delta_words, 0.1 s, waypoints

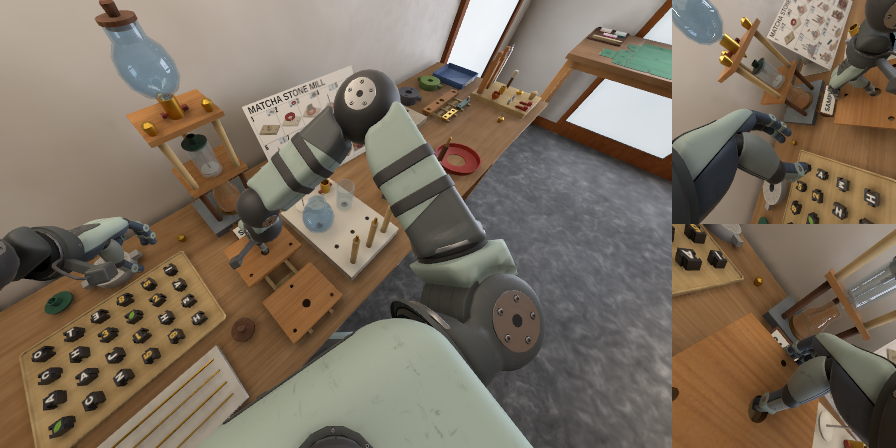R -217 544 294, 0 100 0, -70 0 71, 68, tips 13 -1 105, 17 81 107, 3 78 105, -11 78 102. L -347 369 173, 1 100 0, 15 0 -99, 40, tips 13 -13 104, 20 -66 105, 5 -66 105, -9 -34 56. Base. Head -32 57. Camera 629, 0 84 54, 100 0 0

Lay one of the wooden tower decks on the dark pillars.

R right 36 up 74 away 10 tipright 1 close 15t499516501i500496501m500493500r500496501 L right 1 tipaway 0 open 1t500499500i500500500m500500500r500500500 B500501500 E501500
